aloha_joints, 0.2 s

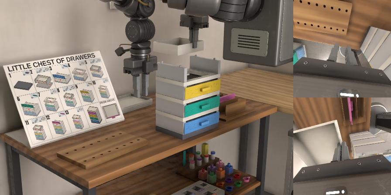R joints 114 21 -112 112 -69 15 92, 482 -151 1069, 1 0 -100, -100 3 -1, 2. L joints 103 38 -118 132 -68 -5 -3, 393 254 967, 0 0 -100, -7 -100 0, 24. Torso joints 800. Camera -587 1286 1361, 65 -71 -28, -74 -68 0
[1.791, 0.661, -2.053, 2.306, -1.195, -0.095, -0.056, 0.22, 1.992, 0.361, -1.963, 1.959, -1.206, 0.269, 1.604, 0.02, 0.800]

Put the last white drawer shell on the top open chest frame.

[1.792, 0.659, -2.052, 2.306, -1.196, -0.094, -0.054, 0.22, 2.050, 0.294, -1.890, 2.055, -1.207, 0.328, 1.793, 0.00, 0.800]
